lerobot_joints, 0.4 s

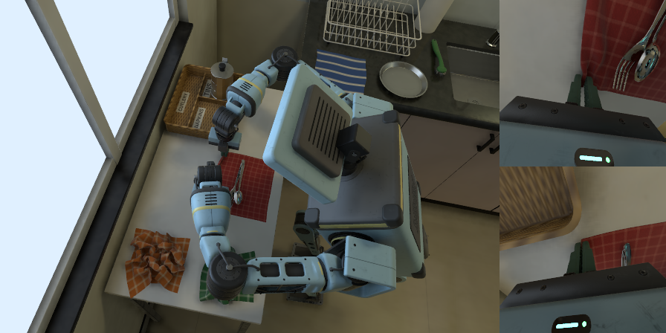R joints 130 37 -99 104 -87 84 -23, 514 -158 13, 1 0 -100, -100 1 -1, 2. L joints 131 21 -101 96 96 -81 -17, 513 61 13, 0 0 -100, -100 1 0, 8. Torso joints 311. Base. Camera 369 554 1183, 3 -50 -87, -98 -19 7
{"right_j1.pos": 129.9, "right_j2.pos": 36.6, "right_j3.pos": -99.1, "right_j4.pos": 103.8, "right_j5.pos": -86.6, "right_j6.pos": 83.6, "right_j7.pos": -22.8, "right_grip.pos": 2, "left_j1.pos": 131.1, "left_j2.pos": 21.3, "left_j3.pos": -100.5, "left_j4.pos": 96.1, "left_j5.pos": 96.3, "left_j6.pos": -81.4, "left_j7.pos": -17.1, "left_grip.pos": 8, "t1.pos": 311.3, "forward.pos": 0.0, "left.pos": 0.0, "turn_left.pos": 0.0}

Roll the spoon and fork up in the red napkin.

{"right_j1.pos": 131.8, "right_j2.pos": 38.4, "right_j3.pos": -98.7, "right_j4.pos": 109.3, "right_j5.pos": -89.8, "right_j6.pos": 83.0, "right_j7.pos": -18.8, "right_grip.pos": 2, "left_j1.pos": 133.4, "left_j2.pos": 22.8, "left_j3.pos": -100.3, "left_j4.pos": 102.2, "left_j5.pos": 92.6, "left_j6.pos": -80.4, "left_j7.pos": -12.0, "left_grip.pos": 8, "t1.pos": 311.2, "forward.pos": 0.0, "left.pos": -0.2, "turn_left.pos": 0.0}
